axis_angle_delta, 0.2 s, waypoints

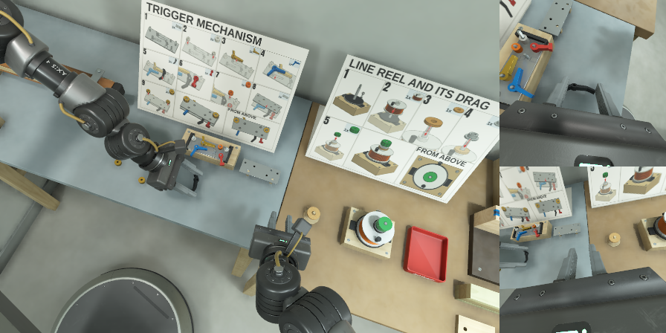R 538 -221 146, 69 32 -65, 42 -91 0, 24. L 509 14 37, 28 -60 -75, -90 -44 1, 50. Base. Camera 309 -231 843, 37 18 -91, 61 -79 9

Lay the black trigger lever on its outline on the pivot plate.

right position: 0.0 -0.1 0.0
left position: -0.2 -0.1 -0.3; rotation: -0.72 -0.28 -0.63 17.4; gripper: 4.0
base: 0.0 0.0 0.0
